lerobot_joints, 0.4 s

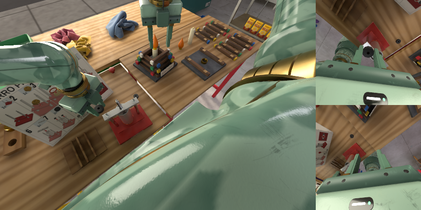R joints 127 62 -111 118 -109 109 -132, 402 -290 352, 0 0 -100, -49 -87 -1, 49. L joints 113 11 -114 107 124 -78 143, 385 11 236, -1 1 -100, 52 -85 -1, 30. Torso joints 367. Base. Head -39 62. Camera 106 -41 613, 36 -29 -88, -63 -78 0
{"right_j1.pos": 126.8, "right_j2.pos": 62.2, "right_j3.pos": -110.8, "right_j4.pos": 118.2, "right_j5.pos": -109.1, "right_j6.pos": 108.5, "right_j7.pos": -131.9, "right_grip.pos": 44, "left_j1.pos": 112.8, "left_j2.pos": 11.0, "left_j3.pos": -114.0, "left_j4.pos": 106.8, "left_j5.pos": 124.1, "left_j6.pos": -78.4, "left_j7.pos": 143.5, "left_grip.pos": 27, "t1.pos": 367.4, "forward.pos": 0.0, "left.pos": 0.0, "turn_left.pos": 0.0, "pan.pos": -39.1, "tilt.pos": 62.1}

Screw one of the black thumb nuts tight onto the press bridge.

{"right_j1.pos": 126.8, "right_j2.pos": 62.2, "right_j3.pos": -110.8, "right_j4.pos": 118.2, "right_j5.pos": -109.1, "right_j6.pos": 108.5, "right_j7.pos": -132.0, "right_grip.pos": 44, "left_j1.pos": 112.3, "left_j2.pos": 10.5, "left_j3.pos": -114.4, "left_j4.pos": 107.2, "left_j5.pos": 122.9, "left_j6.pos": -77.7, "left_j7.pos": 144.2, "left_grip.pos": 0, "t1.pos": 367.5, "forward.pos": 0.0, "left.pos": -0.1, "turn_left.pos": 0.0, "pan.pos": -39.1, "tilt.pos": 62.1}
